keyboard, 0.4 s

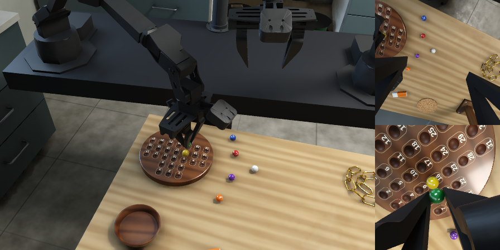R 3 586 570, 6 100 -4, 56 0 83, 15. L 155 379 588, 5 100 -3, 99 -6 -13, 66. Camera 644, 0 68 73, 100 0 0

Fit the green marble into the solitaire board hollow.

R> a27 f12 w5 x6
